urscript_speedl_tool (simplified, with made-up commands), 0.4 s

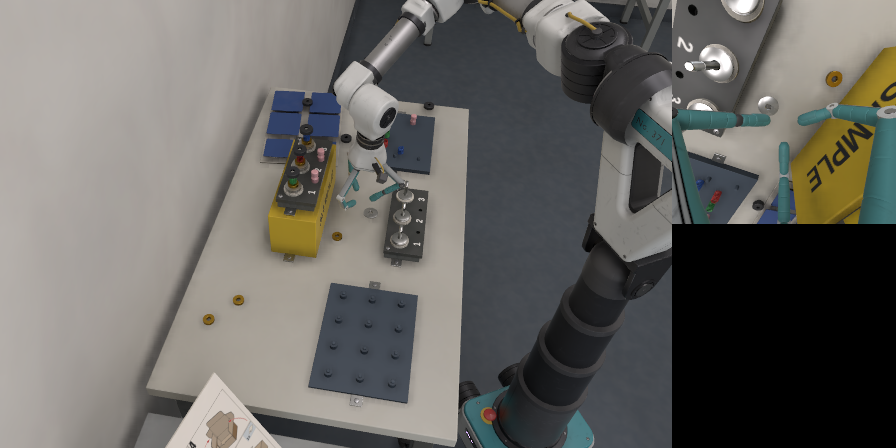R 73 1034 1012, -6 100 5, -98 -7 17, 41, tips 0 -27 168, 23 13 167, -23 14 167. Base. Camera 1063, 1 74 67, 100 -2 0

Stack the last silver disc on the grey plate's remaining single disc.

speedl(in_tool([-0.002, -0.024, -0.015, 0.08, 0.03, 0.90]), a=5)
rq_move(198)
set_thumb([0.000, 0.000, 0.000])
set_index([0.000, 0.000, 0.000])
set_middle([0.000, 0.000, 0.000])
set_base([0.000, 0.000, 0.000])
